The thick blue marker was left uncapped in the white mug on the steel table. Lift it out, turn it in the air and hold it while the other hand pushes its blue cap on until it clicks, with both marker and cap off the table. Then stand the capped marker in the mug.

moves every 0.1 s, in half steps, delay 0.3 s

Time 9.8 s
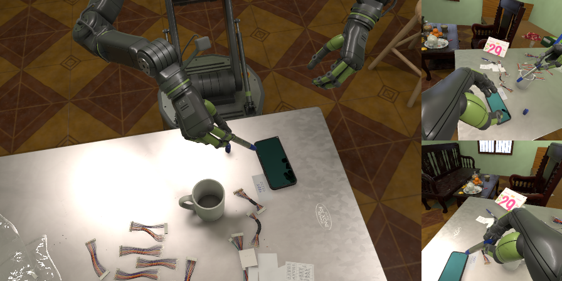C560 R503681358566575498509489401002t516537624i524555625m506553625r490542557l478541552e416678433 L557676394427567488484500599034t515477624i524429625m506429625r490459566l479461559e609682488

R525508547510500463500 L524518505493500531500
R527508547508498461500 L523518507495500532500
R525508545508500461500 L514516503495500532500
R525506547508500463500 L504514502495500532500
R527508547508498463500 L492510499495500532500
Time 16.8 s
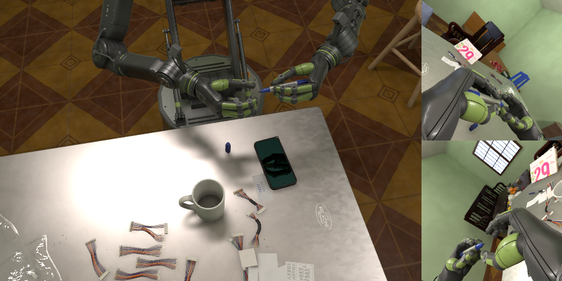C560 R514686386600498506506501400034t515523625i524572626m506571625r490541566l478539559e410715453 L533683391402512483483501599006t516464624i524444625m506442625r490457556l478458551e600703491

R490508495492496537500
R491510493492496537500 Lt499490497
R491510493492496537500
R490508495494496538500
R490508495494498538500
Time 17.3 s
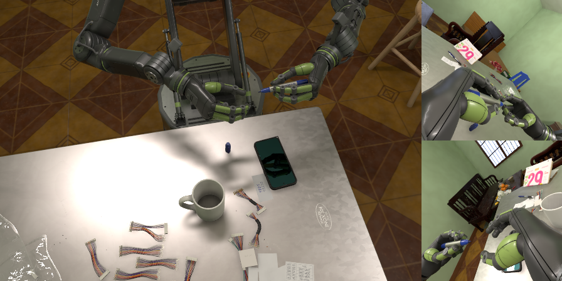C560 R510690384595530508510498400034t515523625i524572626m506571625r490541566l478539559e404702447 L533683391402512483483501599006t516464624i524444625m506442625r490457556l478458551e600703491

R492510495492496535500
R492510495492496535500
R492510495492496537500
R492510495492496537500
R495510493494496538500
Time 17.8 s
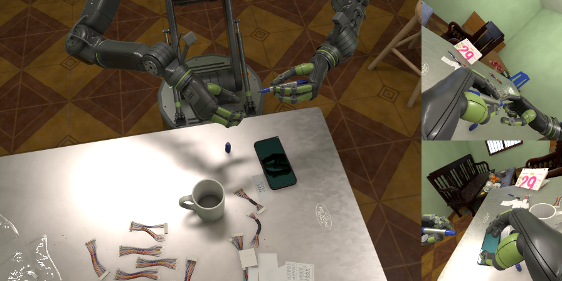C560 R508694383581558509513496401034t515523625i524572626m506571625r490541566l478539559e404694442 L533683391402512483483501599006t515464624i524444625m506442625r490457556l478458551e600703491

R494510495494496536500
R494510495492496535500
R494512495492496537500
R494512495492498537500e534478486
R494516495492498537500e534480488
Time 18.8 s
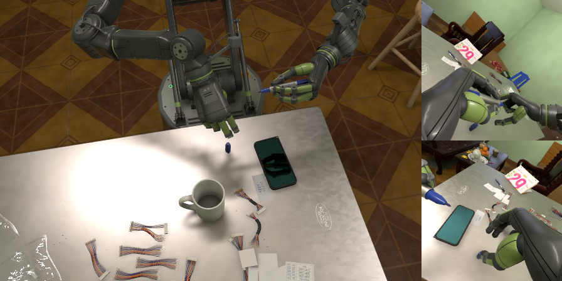C560 R503706379521598503523498403034t515523625i524572626m506571625r490541566l478539559e418676432 L533683391402512483483501599006t515464624i524444625m506442625r490457556l478458551e600703491

R502548502496498518500
R500528502
R498512502500500502500
hold
hold
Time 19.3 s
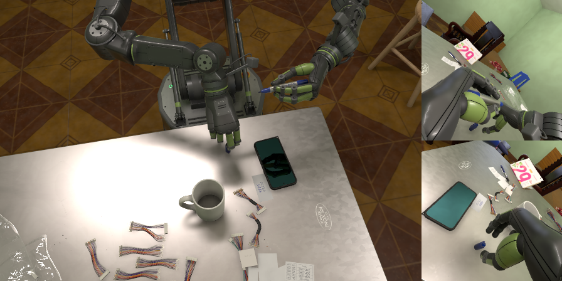C560 R503720379500600500525500403034t515523625i524572626m506571625r490541566l478539559e425678431 L533683391402511483483501599006t515464624i524444625m506442625r490457556l478458551e600703491

hold
R496508500t500503500i499498500m500498500
R494522499t500508499i499496499m500496499r500500498l501501498
R496532500t500503500i500498500m500499500r500499500l501501500
R496536500t500506498i500497499m500497499r500500499l500501499
R498530502t500497500i500500501m500499500r500500501l500500501
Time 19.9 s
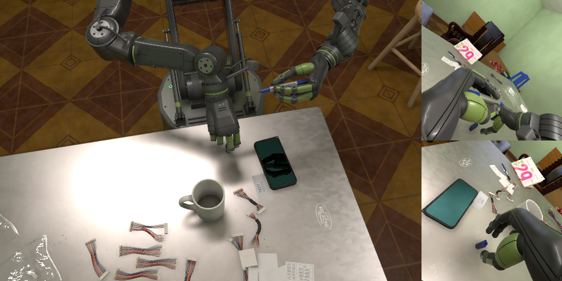C560 R502723379499600501525501403029t515526624i523570625m506570625r490541565l479539559e425679432 L533683391402512483483501599006t515464624i524444625m506442625r490457556l478458551e600703491

R498522502r500500501
Rt500496501
R498502502
Ri500500499
Rt500505500i500493499m500496500
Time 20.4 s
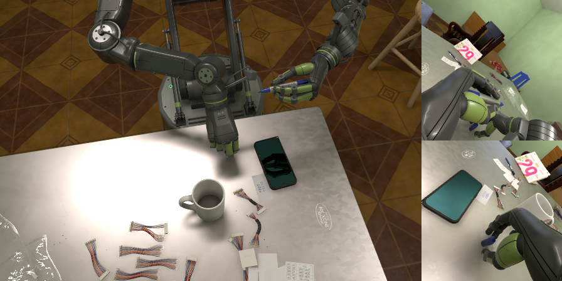C560 R502731378499600500525501403028t515526624i523569626m506568625r490540566l479539559e425683432 L533683391402512483483501599006t515464624i524444625m506442625r490457556l478458551e600703491

hold
Rt500505500i500495500m500496500
Rt500504500i500496500m500496500
Rt500504500i500496500m500496500
Rt500504500i500495500m500496500
Rt500504500i500495500m500496500
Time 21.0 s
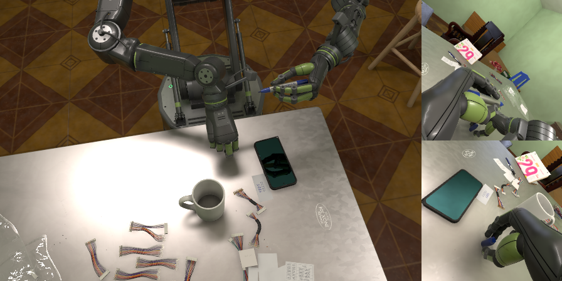C560 R502731378499600500525501403017t515531624i523562625m506563625r490540566l479539559e425683432 L533683391402512483483501599006t515464624i524444625m506442625r490457556l478458551e600703491

Rt500499500i500495500m500495500
Rt500499500i500500499m500495500
Ri500501500m500495500
Rm500495500
Rt500506499i500497500m500499499
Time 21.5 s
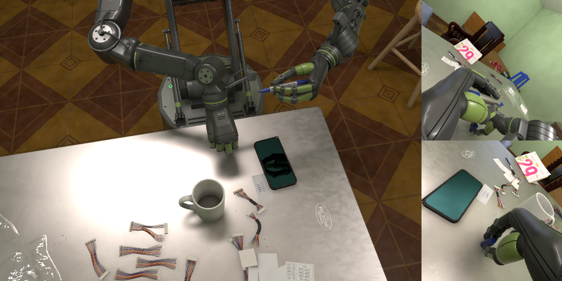C560 R502731378499600500525501403010t515531625i524556626m506557625r490540566l479539559e425683432 L533683391402512483483501599006t515464624i524444625m506442625r490457556l478458551e600703491

Rt500510497i499495498m500498498r500500497l500500498
hold
Rt501509498i499496499m499495498r500500497l501500497
Rt501506499i499497500m499496499r500500497
Rm500496498r500500497l501501498
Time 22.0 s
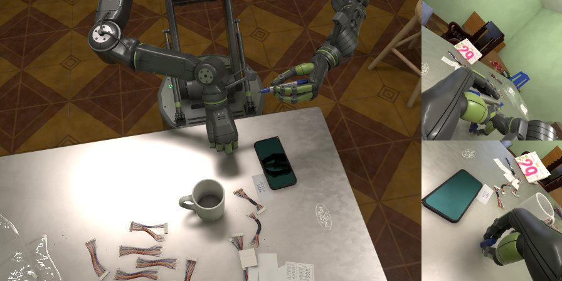C560 R502731378499600500525501403008t515533624i524556625m507556625r490540564l479539558e425683432 L533683391402512483483501599006t515464624i524444625m506442625r490457556l478458551e600703491

Rr500501498l500501498
Rt500506498
R498494500
R500488502
R500470502500500498500
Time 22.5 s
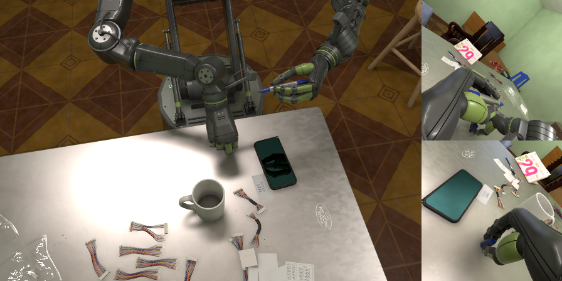C560 R502731378499600500525501403008t515533625i523556626m507555625r490541560l479540555e425683432 L533683391402512483483501599006t515464624i524444625m506442625r490457556l478458551e600703491

R498448502501500494500
R494434499501502486500
R494436501504502478500
R494442499507500471500e467500505
R492446499510500465500e463510508
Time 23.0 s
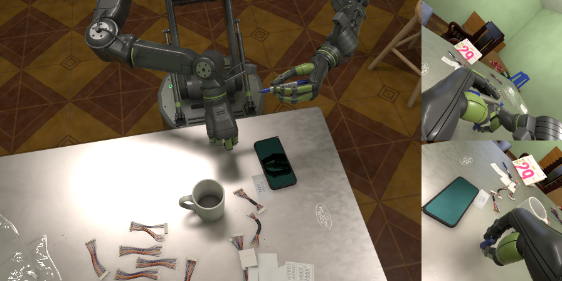C560 R502721378505600501524500403008t515533624i524557626m507555625r490541560l479540554e423679432 L533683391402511483483501599006t515464624i524444625m506442625r490457556l478458551e600703491

R492450499510502463500
R494450501510502461500
R494456503510502461500
R496462504508500463500
R498470504508500463500
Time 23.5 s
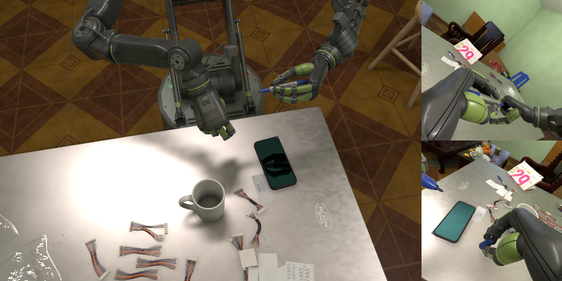C560 R502707378536593508523499403008t515533624i524557626m507555625r490541560l479540554e413680434 L533683391402512483483501599006t515464624i524444625m506442625r490457556l478458551e600704491

R499478506510502463500m499498500
R501482508510502463500
R501482508508502463500
R501480508508502463500
R501482510510502463500
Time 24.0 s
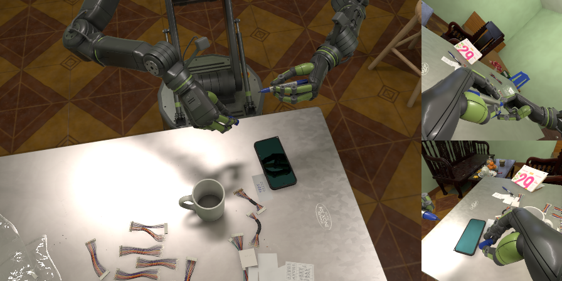C560 R503699379563576513522499402008t515533624i524557626m506555625r490541560l479540554e407685437 L533683391402512483483501599006t515464624i524444625m506442625r490457556l478458551e600704491

R503482510510500461500
R503484508510500461500
R501484508510502463500
R503484508508502463500
R503482508508502463500
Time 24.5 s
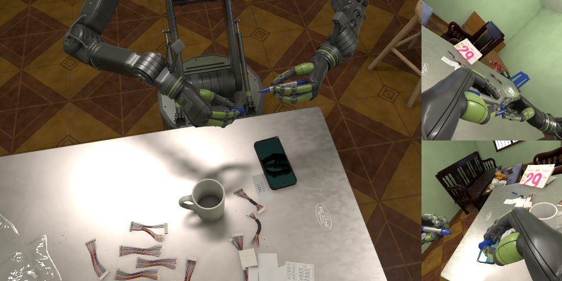C560 R505694382586548517520499402008t515533624i524557626m506555626r490541560l479540554e402694443 L533683391402512483483501599006t515464624i524444625m506442625r490457556l478458551e600704491

R505484511510502463500
R507484511510502463500
R507482511508502463500
R509484509508500467500
R513488509507500475500
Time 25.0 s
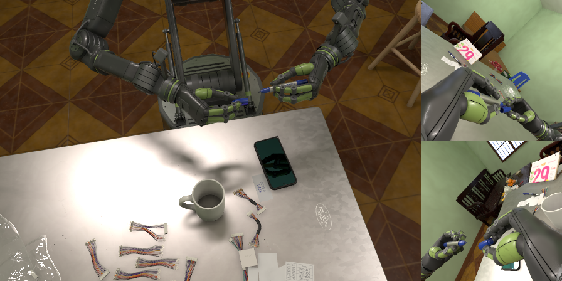C560 R507688384598511518518500402008t515533624i524557626m506555626r490541560l479540554e403706450 L533683391402512483483501599006t515464624i524444625m506442625r490457556l478458551e600704491

R515492508504500484500
R513494505
R510496505500500498500t500505499i500496498m500497498
hold
hold
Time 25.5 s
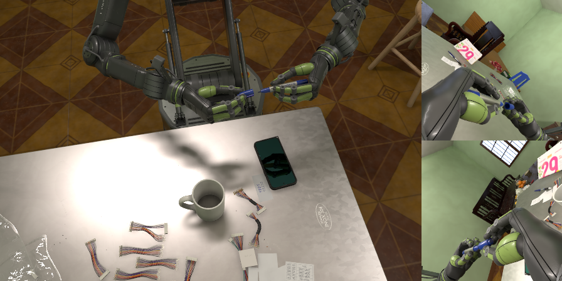C560 R510685385598491518518500402008t515533624i524557626m506555626r490541560l479540554e409713453 L533683391402512483483501599006t515464624i524444625m506442625r490457556l478458551e600704491

R500498502
hold
hold
R502500502500500502500t500508498r499501499
R506502505499502506500t501510498i499496499m500497499r499501498l500501499
R512500505l500501498
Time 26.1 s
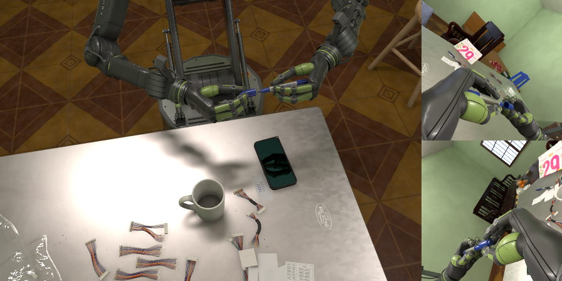C560 R511685385598491517518500402008t514532625i524555625m506555625r490541560l479540554e409713452 L533683391402512483483501599006t515464624i524444625m506442625r490457556l478458551e600704491

R517498506r500501498
R519496506m500495498r500501498l500500498
R515496506i498495498
R512496505
R508498503
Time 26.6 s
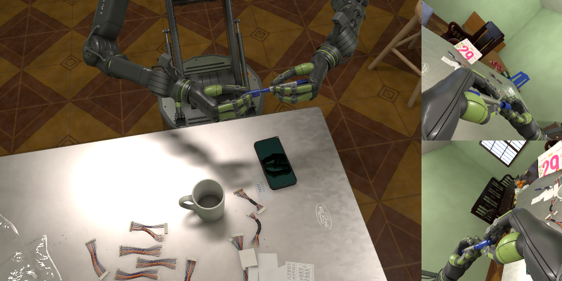C560 R514685386598493517517501401007t514534625i524556626m506555625r490542558l478541553e410711451 L533683391402512483483501599006t515464624i524444625m506442625r490457556l478458551e600704491

R506498501
R504498498
R502498498
R502498498
R502496500
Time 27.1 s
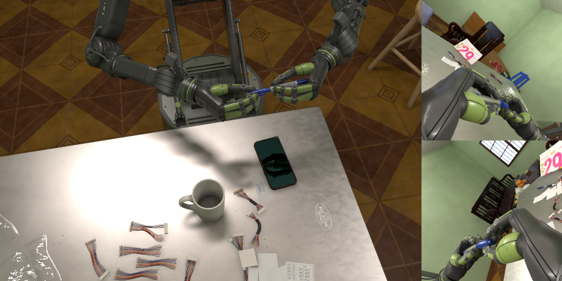C560 R517685386598493517517501401007t514533625i523556625m506555625r490543557l478541552e412711450 L533683391402512483483501599006t515464624i524444625m506442625r490457556l478458551e600704491

R504496504
R503496506
R503498506
R502498504
Lt501490496m500507497
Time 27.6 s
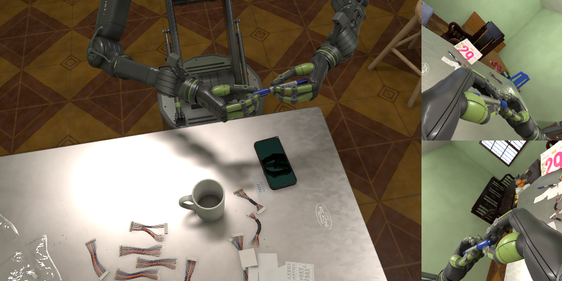C560 R518685386598493517517501401007t514533625i523556625m506555625r490543557l478541552e412711449 L533683391402512483483501599006t515464624i524444625m506442625r490457556l478458551e600704491

hold
hold
R502496502497498506500t502514496i499493498m500494497 Lt501483494i498508498m500510496
R504494502497498510500t502519493i498491497m499491496 Lt502478491i497511496m500512494
R508494505
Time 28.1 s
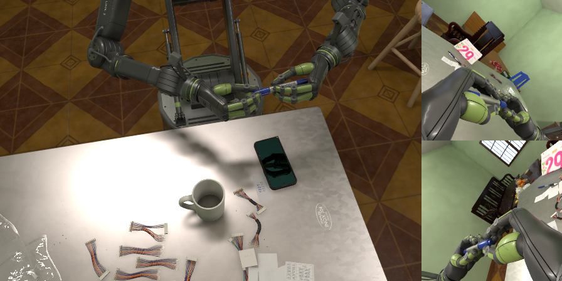C560 R519685386598493517517501401007t514533625i523556625m506555625r490543557l478541552e412711449 L533683391402512483483501599006t515464623i524444625m506442625r490457556l478458551e600704491

R513496505t502520492i498490496m499491495r500501499
R517496506t503522492i498488495m500491495l500501499 Lt502478491
R519496508t503524491i497487495m500490495
R521496510t504525490
R523496511
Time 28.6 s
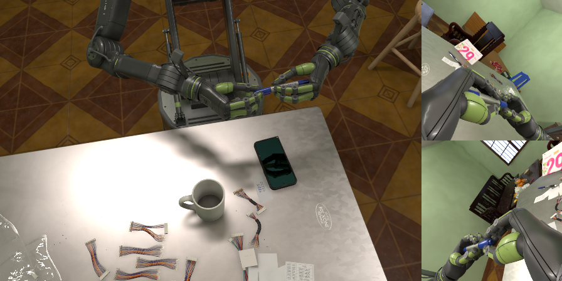C560 R520684386598498517517500401005t514535624i524555625m505553624r490543556l478541551e413710448 L534683391402512482482501598005t516463623i523445625m507442625r490457556l478458551e601703491

R523496511i497487494 L484500502502502500500
R523496511
R521496510
R521496512
hold
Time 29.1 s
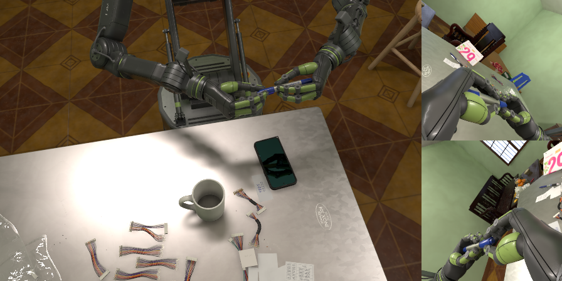C560 R523684387599498517517500401004t514536624i524556626m505552624r490543556l478542551e415710448 L535683391402512482482500598005t515463623i523445625m507441625r490457556l478458551e601703491

L477502504
R515494510
hold
Rt504526489m500490495
R517494510t505528488i497485494m500489494
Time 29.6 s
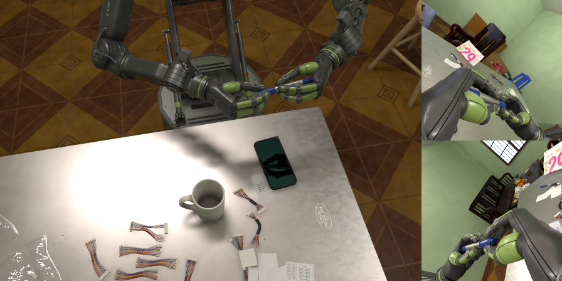C560 R524685387599498517517500401003t514536624i524556625m505552624r490543556l478542551e416711448 L536683391402512481481500598005t515463623i523446625m507441625r490457556l478458551e601703491

R519494512i497484494
R521492512t505528487
R523492513
hold
hold
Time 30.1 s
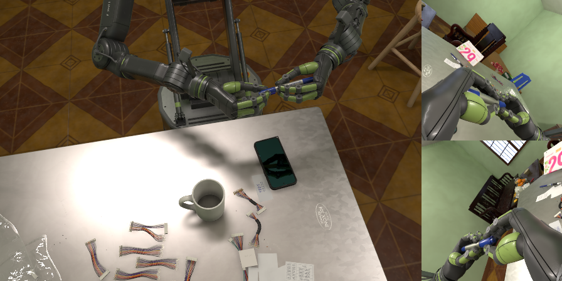C560 R524685387599498517517500401003t514536624i525556625m506552624r490543556l478542551e417711448 L536682391402512481481500598005t515463623i523446624m507441625r490457556l478458551e601703491

Li499506498m499512496
hold
hold
R507494509
R501496506
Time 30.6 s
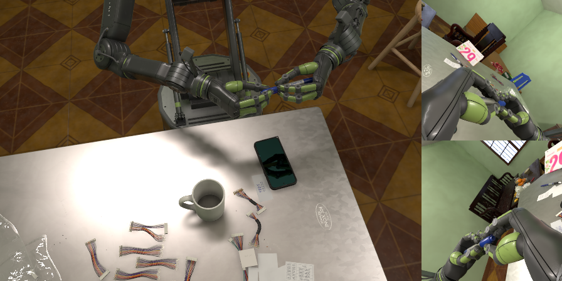C560 R525684387599498517517500401001t515538623i527557626m507551623r490543556l478542551e418711448 L535683391402512481481500598003t516463623i523448624m507441624r490457556l478458551e601703491

R495498506t504525489i493482492m499491495
R491500505
R490500503
R494498501t503525489i495479491m499494497
R496498502i495478491m499495498 Lt501477491i499507497m498515494
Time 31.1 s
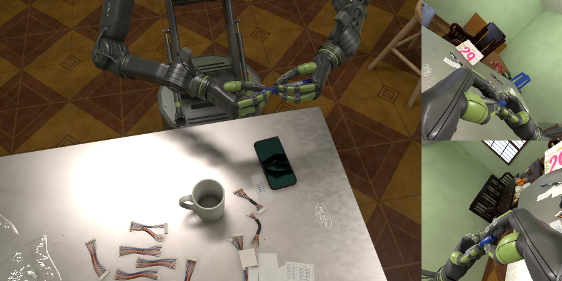C560 R524685387598498517517500401001t515538623i526559626m507550623r490543556l478542551e416711448 L534683391402512482482500598003t516463623i523448624m507441625r490457556l478458551e601703491

Lt500480492i499506497m498514494
Rt507523490i491479491m498493496 Lt500482493i499505498m499513495
Lt499486495i499501500m500512495
Rt505519493i495482494m499496498 Lt499484494
Rt503506498i495495498m500498499 Lt498487495i500499500m499511496
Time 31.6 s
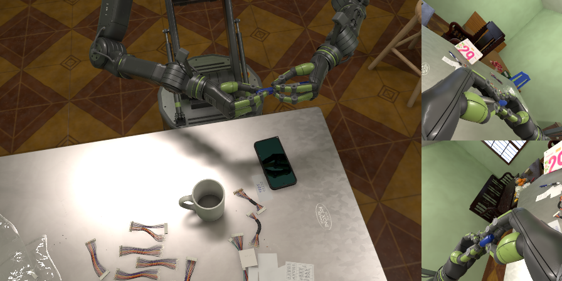C560 R522685387598498517517500402000t513540622i525560627m506545621r490543556l478542551e415710448 L533683391402512483483500598002t516461623i523450623m506440625r490457556l478458551e600703491

Rt501499500i498503501m501501500 Lt498489496i500499500m499510496
Rt501497500i499505500m501503500
Rt501495500i499506500m501506500 Lt498490496m500510496
Rt501489501i497512499m502516502r500498503l501498503 Li500499500
Rt501491501i497508498m502519504r500499503l501497505 Lt497491497i500499501
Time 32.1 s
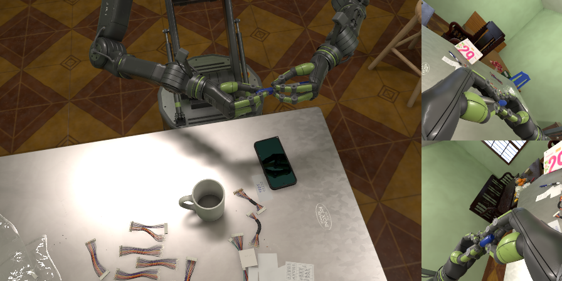C560 R522685387598498517517500402000t513538623i527561627m506546622r490543556l478542551e415710448 L533683391402512483483500598003t515462624i523449624m506440626r490457556l478458551e600703491

Ri498503498m501519504r500498506l500499503 Lt497492497i500498501m500509496
Ri500497499m498509502r500499503l501499505
Rt501499501m498502501
Rm499498500r500500502l501499504
Ri500499500
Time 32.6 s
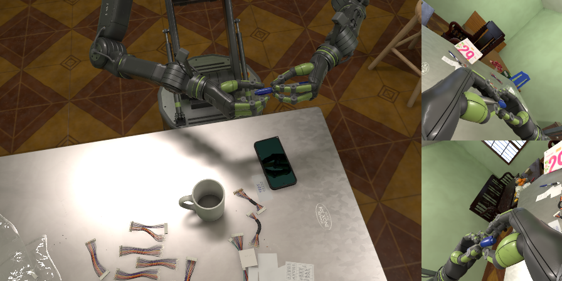C560 R522685387598498518518500402026t514528624i523570625m508567625r490541561l478540555e415710448 L533683391402512483483500599004t515463624i523448624m506440626r490457556l478458551e600703491

Rr500500502
Rr500500502
Rr500500502
hold
R492496503501502494500r500499501
R485496504507504491500
R488496503536502500500
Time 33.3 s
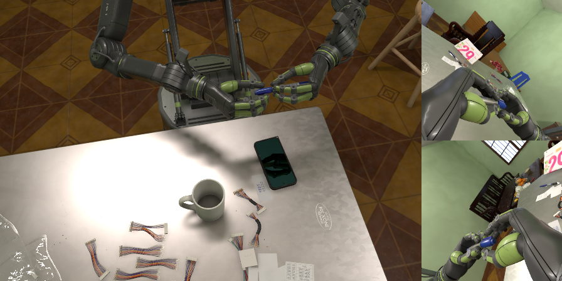C560 R522685387598498518518500402025t515527625i524567625m507567625r490541565l479539559e415710448 L533683391402512483483500599005t514464624i523447625m506440625r490457556l478458551e600703491

R494496501567498509500
R498498502585494515500
R500498502595492518500
R500496502579494517500
R498496502539496508500
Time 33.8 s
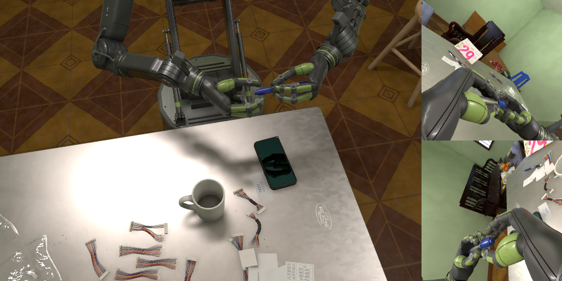C560 R521685388599492515517542411025t515527625i524567625m507567625r490540566l479539559e416710447 L533683391402512483483500599005t514464624i523447625m506440625r490457556l478458551e600703491

hold
hold
hold
R498496504500500500500
R496494504t500506500i500496500m500495500
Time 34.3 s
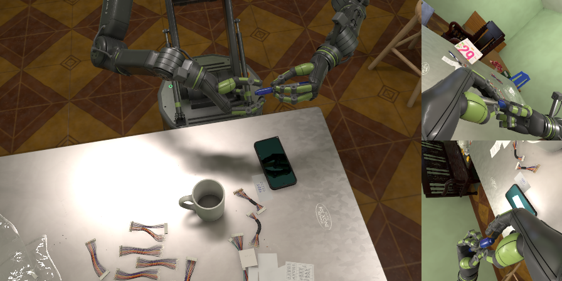C560 R520684388599493515516572432025t515527625i524567625m507567625r490540566l479539559e418704443 L533683391402512483483500599005t514464624i523447625m506440625r490457556l478458551e600703491

R496494502
Rt500506500i500496500m500495500
Rt500505500i500496500m500495500
Rt500505500i500496500m500495500
Rt500505500i500495500m500495500
Rt500500499i500495500m500500499
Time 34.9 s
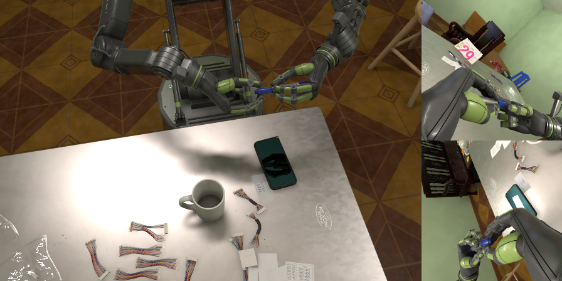C560 R520684388599493515515572432014t515533625i524563625m507561625r490540566l479539559e418704443 L533683391402512483483500599005t514464624i523447625m506440625r490457556l478458551e600703491

Rt500505499i499499500m500498499
Rt500510497i499498499m499496498r500501498l500501499
Rt501512496m499494498r500500497l501500497
Rt501510497i499496499r500500497l501500497
Ri499495498m500493498r500500497l501500497
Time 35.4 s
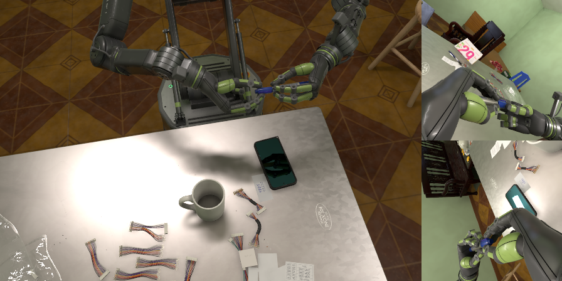C560 R520684388599493515515572432009t515536625i524560626m506559626r490540565l479539559e418704443 L533683391402512483483500599005t514464624i523447625m506440625r490457556l478458551e600703491

Ri499494498r500500497
Ri499495498r500500497l500500498
hold
Rt501511497r500501497l500500498 Lt499493498m500506498
Rt501512496l500501498 Lt500498499m500502499
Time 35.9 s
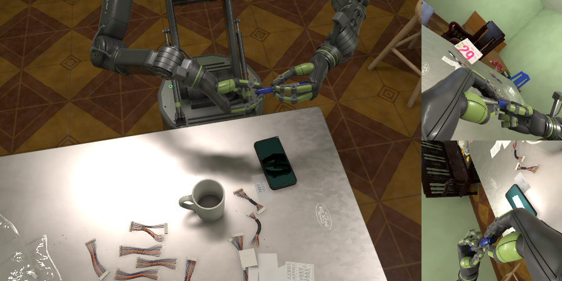C560 R520684388599493515515572432008t515536625i524559625m506558626r490540561l479539555e418704443 L533683391402512483483500599005t514464624i523447625m506440625r490457556l478458551e600703491

Rr500501498 Lt500501500i500499500m500499500
Rm500494497r500501498l500501499 Lt500503500i500496500m500497500
Lt500504500i500494500m500495500
Lt500504500
Rt500511497r499501499l500501499 Lt500502500m500499500
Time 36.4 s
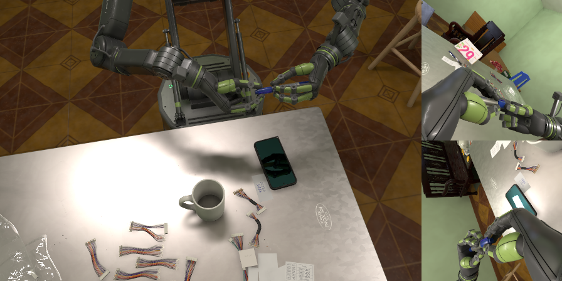C560 R520684388599493515515572432008t515537625i523560625m506559626r490541557l479540552e418704443 L533683391402512483483500599009t514466624i523446624m506439626r490457556l478458551e600703491

Lt500501500i500496501r500502504l500501504
Lt501501500r500501504l500501503
Li501496501r500502507l501502506
R498498502500500498500 Ll500500503
R498500502501500492500 L502498504500494498500r500500503l500500503
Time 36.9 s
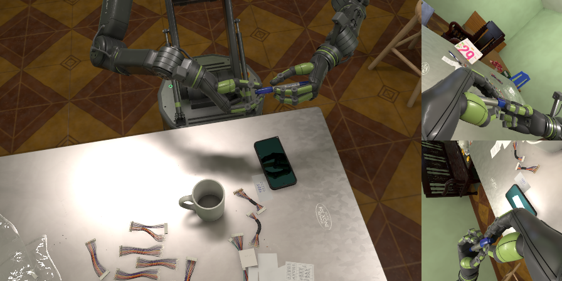C560 R520684388599493515515572432008t515537625i523560625m507559626r490542556l478541551e418704443 L533683391402512483483500599017t514469624i523438625m506436625r490459559l478459554e600703491

R498504502504500484500 L505498507498488498500r500500502l500500502
R500504502504500480500 L507498507498486500500r500500502
R500504502504500480500 L505500507498486500500
R498502502501500486500 L502498504r500500502l501500501
Lr500500501
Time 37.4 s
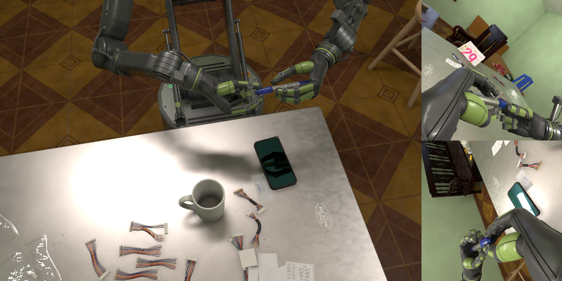C560 R520684388597483515522571434008t515537625i523560625m507559626r490542556l478541551e418708445 L534683391404512476476501597019t515470624i524436626m506436625r490459565l478460558e603702493

hold
L498498502l500501501
L498498502500498500500
L498498504500494500500
L495498506500492498500e506494505
